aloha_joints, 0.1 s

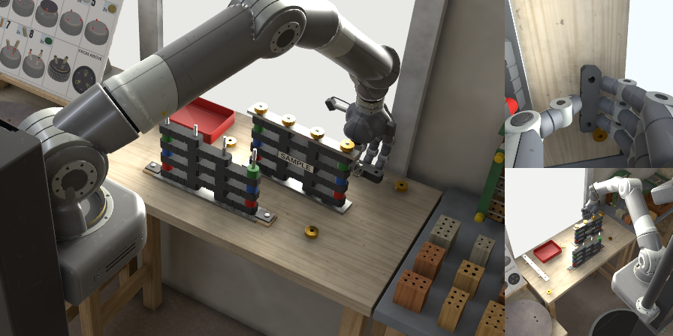R joints 25 62 13 69 -27 51 -21, 746 -214 887, 12 -1 -99, 99 -5 13, 20, tips 0 -21 174, 30 22 177, 0 22 177, -30 22 177. Torso joints 847. Base. Camera -554 -716 1975, 66 40 -63, 56 -83 6
[0.442, 1.081, 0.225, 1.201, -0.472, 0.887, -0.365, 0.13, 0.000, -0.021, 0.174, 0.030, 0.022, 0.177, 0.000, 0.022, 0.177, -0.030, 0.022, 0.177, 0.847, 0.000, 0.000, 0.000]

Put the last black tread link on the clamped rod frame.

[0.461, 1.002, 0.255, 1.214, -0.503, 0.971, -0.394, 0.03, 0.000, -0.003, 0.166, 0.030, 0.012, 0.174, 0.000, 0.013, 0.174, -0.030, 0.012, 0.174, 0.847, 0.000, 0.000, 0.000]
